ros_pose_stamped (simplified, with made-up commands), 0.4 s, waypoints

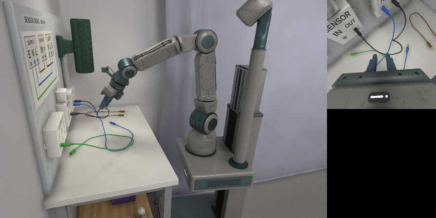R 543 -36 170, 51 -25 -82, -46 -89 -1, 25. Base. Camera 411 929 507, -15 -93 -35, -99 14 3
pose: {position: {x: 0.5432, y: -0.0357, z: 0.1701}, orientation: {x: 0.927, y: -0.225, z: 0.291, w: 0.066}}
gripper: {position: 0.0251}
base: {forward: 0.0000, left: 0.0000, turn_left: 0.000}

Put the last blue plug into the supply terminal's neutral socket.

pose: {position: {x: 0.5069, y: -0.1696, z: 0.0745}, orientation: {x: 0.869, y: -0.344, z: 0.332, w: 0.124}}
base: {forward: -0.0001, left: 0.0000, turn_left: 0.001}
